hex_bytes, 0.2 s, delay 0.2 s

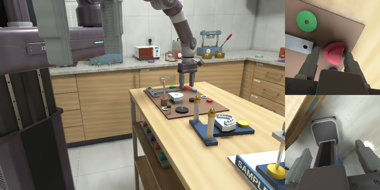R -69 22 256, 0 100 0, -44 0 -90, 94. L 234 294 995, 0 100 0, 92 0 38, 53. Base. Camera 1187, -1 33 95, 100 3 0

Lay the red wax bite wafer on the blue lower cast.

8008008008008008000008008018068008008006EA800800800
